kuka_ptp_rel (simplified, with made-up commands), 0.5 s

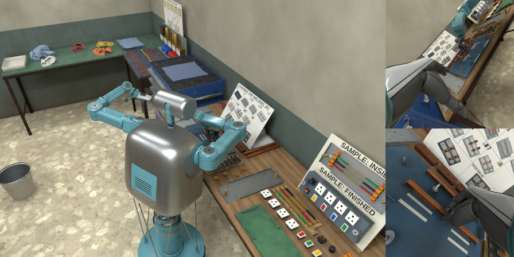R joints 99 3 -95 94 59 -101 118, 505 21 28, -10 4 -99, 87 -47 -11, 5, tips 16 36 124, 22 56 125, 4 56 125. L joints 85 109 -66 105 143 -68 -64, 386 439 180, 15 -21 -97, -56 79 -26, 96, tips 15 12 123, 21 -106 124, 4 -106 125. Torso joints 203. Base. Camera -764 -845 1198, 64 51 -57, 61 -79 -4

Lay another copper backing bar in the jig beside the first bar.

R: PTP_REL {A1 0.42, A2 -2.56, A3 -3.11, A4 2.07, A5 -4.55, A6 -3.16, A7 4.56}
R: GRIP(0.0)
R: SET_thumb({thumb_x -1.8, thumb_y -18.1, thumb_z 12.7})
R: SET_index({index_x 1.3, index_y 10.3, index_z 5.7})
R: SET_middle({middle_x 0.0, middle_y 7.5, middle_z 4.5})
